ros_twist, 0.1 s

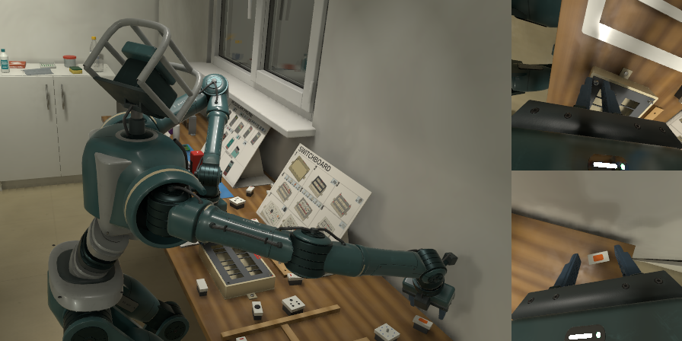R 667 -438 70, 47 24 -85, 46 -89 0, 62. L 240 50 63, -1 1 -100, 99 16 -1, 18. Base. Camera -194 -1115 814, 41 83 -38, 91 -41 9

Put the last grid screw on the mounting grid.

right_twist: {linear: {x: 0.000, y: 0.000, z: 0.000}, angular: {x: 0.00, y: 0.00, z: 0.00}}
right_gripper: {position: 0.062}
left_twist: {linear: {x: 0.111, y: -0.071, z: 0.030}, angular: {x: -0.01, y: -0.01, z: 0.70}}
left_gripper: {position: 0.018}
cmd_vel: {linear: {x: 0.000, y: 0.000}, angular: {z: 0.00}}
